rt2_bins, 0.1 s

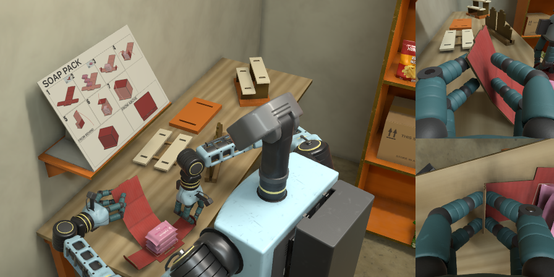R 413 -106 833, 1 7 -100, 3 100 7, 0, tips 19 -6 130, 19 6 131, -19 5 130, -19 -8 128. L 571 42 928, 10 -98 -15, -99 -10 -1, 15, tips 19 15 131, 19 -17 132, -19 -14 131, -19 16 132. Base. Camera -372 733 2021, 51 -61 -60, -77 -64 -1

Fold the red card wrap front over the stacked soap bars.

0 128 128 128 128 128 128 255 128 128 128 128 128 128 128 128 128 128 128 128 118 129 131 130 102 124 255 128 128 128 128 128 128 128 128 128 128 127 128 128 128 128
